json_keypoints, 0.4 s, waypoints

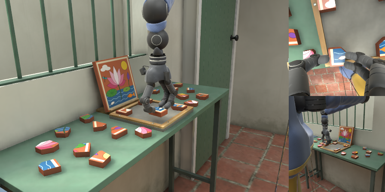R 630 -203 860, 0 0 -100, -77 -64 0, 40, tips 0 -31 159, 15 31 160, -15 31 160. Base. Camera 753 712 1189, -7 -96 -28, -100 8 -2
{"arm": {"points": [630.7, -203.0, 979.8, 653.3, -184.1, 859.7, 607.4, -222.2, 859.9], "thumb": [0.0, -31.4, 159.3], "index": [15.2, 31.0, 159.8], "middle": [-15.2, 30.5, 160.2]}, "base": [0.0, 0.0, 0.000]}

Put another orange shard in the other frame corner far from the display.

{"arm": {"points": [633.2, -196.2, 978.4, 650.2, -180.4, 858.5, 617.3, -211.4, 858.3], "thumb": [0.0, -22.4, 154.3], "index": [15.2, 24.8, 157.8], "middle": [-15.2, 25.5, 158.2]}, "base": [0.0, 0.4, 0.001]}
